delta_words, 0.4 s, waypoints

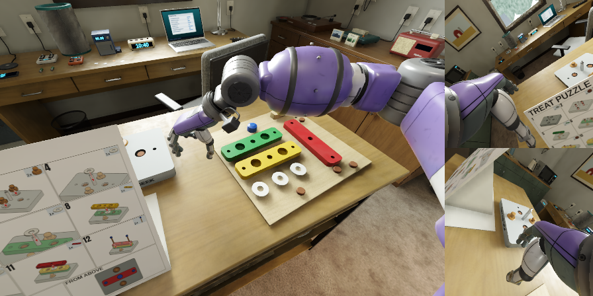R -74 347 325, 0 100 1, -98 0 19, 66, tips 15 6 124, 24 87 125, 6 87 125, -10 40 66. L -513 94 44, 0 100 0, 46 0 -89, 96, tips 15 12 123, 21 -106 124, 4 -106 125, -13 -107 122. Base. Head -27 45. Camera 441, 0 71 70, 100 0 0

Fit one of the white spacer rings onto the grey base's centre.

R right 139 down 20 near 51 tipnear 1 ccw 12i500500500m500500500r500500500 L right 0 tipaway 0
